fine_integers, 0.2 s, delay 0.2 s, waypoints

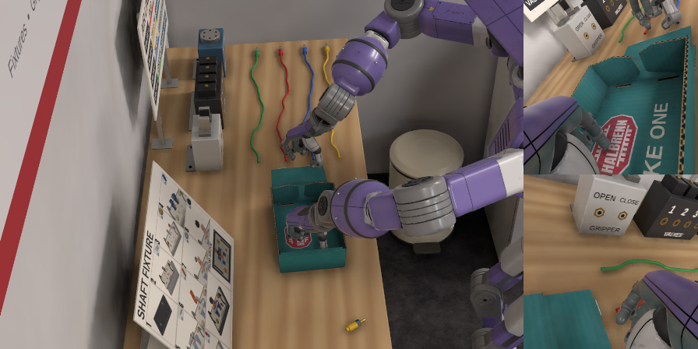R 572 -84 23, -6 20 -98, 84 -52 -16, 31, tips 15 15 108, 16 79 109, 6 43 74, -10 40 66. L 529 167 16, 0 0 -100, -80 60 0, 47, tips 14 -4 123, 15 -89 124, 6 -43 75, -9 -40 66. Base. Camera 335 1500 1498, 15 -71 -68, -99 -16 -6
57203,-8388,2303,-25705,-14174,-689,3138,1533,1487,10845,1565,7909,10876,600,4341,7430,-1001,4026,6582,52861,16722,1585,-14086,28063,-10,4691,1374,-437,12339,1497,-8920,12408,577,-4337,7465,-948,-4040,6609,0,0,0

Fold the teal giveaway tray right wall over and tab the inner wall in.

57081,-7507,-145,-25711,-14161,-670,3126,1525,1468,10849,1566,7924,10881,608,4372,7388,-1001,4029,6680,52553,17251,-120,-14058,28105,8,4546,1274,-353,12377,1660,-8557,12489,579,-4339,7475,-948,-4048,6610,13,-15,-7
